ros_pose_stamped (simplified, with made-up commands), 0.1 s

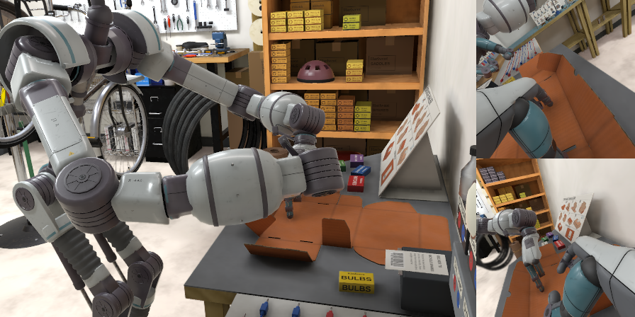R 722 -103 134, -60 40 -69, 50 86 8, 24, tips 24 27 133, 25 88 135, 9 54 93. L 656 73 19, 1 0 -100, -7 100 0, 79, tips 21 9 152, 22 -126 154, 9 -54 93. Base. Camera 993 -1142 591, -36 87 -32, 93 37 -6
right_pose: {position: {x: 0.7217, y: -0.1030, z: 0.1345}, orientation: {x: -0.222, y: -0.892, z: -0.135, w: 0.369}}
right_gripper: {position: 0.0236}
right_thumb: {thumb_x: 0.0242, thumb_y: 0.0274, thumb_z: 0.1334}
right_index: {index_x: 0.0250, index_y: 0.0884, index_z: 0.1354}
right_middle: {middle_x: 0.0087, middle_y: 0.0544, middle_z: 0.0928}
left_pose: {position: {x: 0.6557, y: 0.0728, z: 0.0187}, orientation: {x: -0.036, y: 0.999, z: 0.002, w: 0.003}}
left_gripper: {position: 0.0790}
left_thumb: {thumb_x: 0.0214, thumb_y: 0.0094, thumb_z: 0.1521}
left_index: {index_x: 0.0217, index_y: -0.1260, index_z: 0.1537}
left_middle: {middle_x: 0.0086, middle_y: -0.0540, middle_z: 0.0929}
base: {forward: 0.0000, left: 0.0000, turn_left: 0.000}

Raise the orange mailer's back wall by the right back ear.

right_pose: {position: {x: 0.7349, y: -0.1006, z: 0.1364}, orientation: {x: -0.256, y: -0.853, z: -0.158, w: 0.427}}
right_gripper: {position: 0.0235}
right_thumb: {thumb_x: 0.0243, thumb_y: 0.0276, thumb_z: 0.1334}
right_index: {index_x: 0.0255, index_y: 0.0883, index_z: 0.1354}
right_middle: {middle_x: 0.0087, middle_y: 0.0544, middle_z: 0.0929}
left_pose: {position: {x: 0.6528, y: 0.0763, z: 0.0025}, orientation: {x: -0.026, y: 0.999, z: 0.027, w: -0.002}}
left_gripper: {position: 0.0642}
left_thumb: {thumb_x: 0.0198, thumb_y: 0.0045, thumb_z: 0.1530}
left_index: {index_x: 0.0264, index_y: -0.1084, index_z: 0.1576}
left_middle: {middle_x: 0.0087, middle_y: -0.0540, middle_z: 0.0930}
